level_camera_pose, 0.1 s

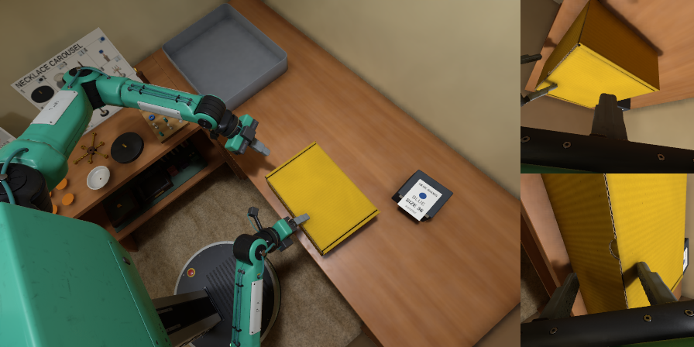R -16 830 139, 60 69 41, 58 -72 38, 75. L -104 719 350, 62 74 -27, 41 -1 91, 0. Base. Camera 1724, -15 92 36, 99 16 0
R496707285560569541558428538075 L474680338562574473541499591000 B500500500

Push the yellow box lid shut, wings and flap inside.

R495701283559569541558428538075
